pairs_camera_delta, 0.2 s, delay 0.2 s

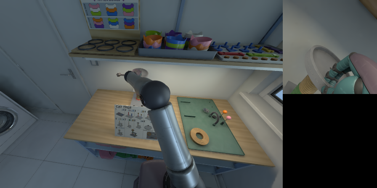R -47 -149 857, 10 35 93, 19 -92 33, 1, tips 17 39 124, 22 57 126, 7 54 125, -10 43 56, -22 41 51. Base. Camera 862, 0 -73 -69

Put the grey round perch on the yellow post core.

position x=-12 y=-3 z=+2 rotation rx=+0.2 ry=+0.0 rz=-0.1 grip=-1 thumb thumb_x=+2 thumb_y=+31 thumb_z=-15 index index_x=-4 index_y=-24 index_z=-11 middle middle_x=-2 middle_y=-14 middle_z=-8 ring ring_x=+0 ring_y=+0 ring_z=+0 little little_x=+0 little_y=+0 little_z=+0 | base forward=+0 left=+0 turn_left=+0.0
